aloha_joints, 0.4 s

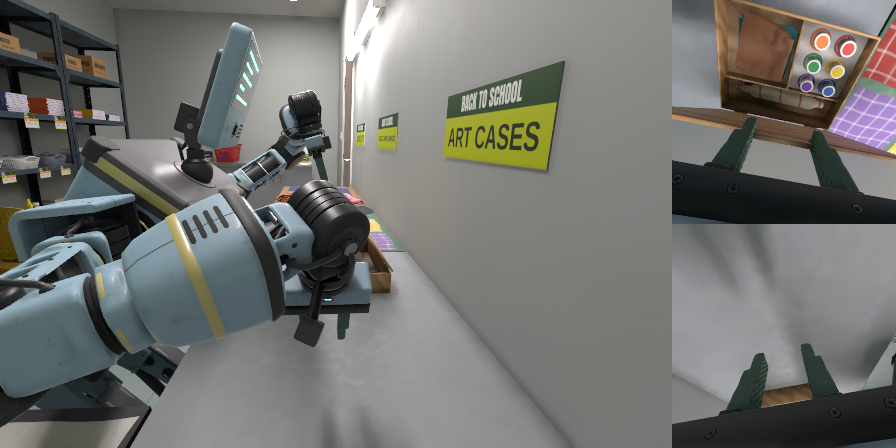R joints 132 73 -80 104 121 -91 -60, 468 -335 130, -4 47 -88, -100 -10 -1, 39. L joints 159 49 -77 114 112 -111 76, 428 229 290, 28 3 -96, -11 99 0, 60. Torso joints 273. Base. Camera 495 -791 398, -3 97 -23, 100 3 2
[2.776, 0.851, -1.337, 1.982, 1.952, -1.934, 1.319, 0.55, 2.310, 1.280, -1.402, 1.815, 2.111, -1.596, -1.055, 0.35, 0.273, 0.000, 0.000, 0.000]

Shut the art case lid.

[2.767, 0.858, -1.337, 2.006, 1.982, -1.938, 1.344, 0.52, 2.310, 1.279, -1.402, 1.815, 2.111, -1.596, -1.054, 0.35, 0.273, 0.000, 0.000, 0.000]
